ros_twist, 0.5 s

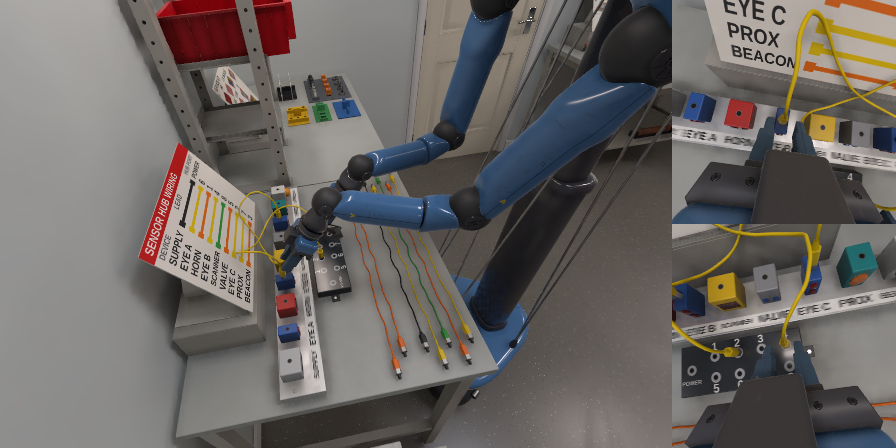R 570 -93 93, 57 0 -82, 0 -100 0, 28. L 686 81 135, 57 0 -82, 0 -100 0, 28. Base. Camera 598 640 814, -7 -70 -71, -98 17 -7

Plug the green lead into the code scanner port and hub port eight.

right_twist: {linear: {x: -0.046, y: -0.022, z: 0.163}, angular: {x: -0.38, y: 0.09, z: 0.32}}
right_gripper: {position: 0.028}
left_twist: {linear: {x: -0.054, y: 0.019, z: 0.112}, angular: {x: 0.38, y: 0.09, z: -0.33}}
left_gripper: {position: 0.028}
cmd_vel: {linear: {x: 0.000, y: 0.000}, angular: {z: 0.000}}
